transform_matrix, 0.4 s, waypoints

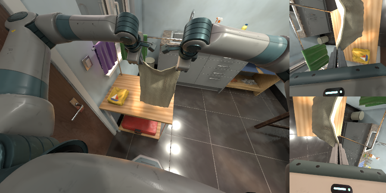R 623 -50 1295, 59 0 -81, 81 1 59, 3. L 623 165 1295, 59 1 -81, -81 0 -59, 4. Base. Head 14 52. Camera 130 19 1620, 59 15 -79, 24 -97 0
right matrix: -0.008 0.806 0.592 0.623 1.000 0.009 0.002 -0.050 -0.004 0.592 -0.806 1.295; gripper: 0.003
left matrix: 0.007 -0.809 0.588 0.623 -1.000 -0.004 0.008 0.165 -0.004 -0.588 -0.809 1.295; gripper: 0.004
base: 0.000 0.000 0.000
head: 0.246 0.907

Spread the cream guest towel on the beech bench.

right matrix: -0.008 0.807 0.590 0.623 1.000 0.009 0.001 -0.050 -0.004 0.590 -0.807 1.295; gripper: 0.000
left matrix: 0.007 -0.809 0.588 0.623 -1.000 -0.004 0.007 0.165 -0.004 -0.588 -0.809 1.295; gripper: 0.005
head: 0.249 0.907
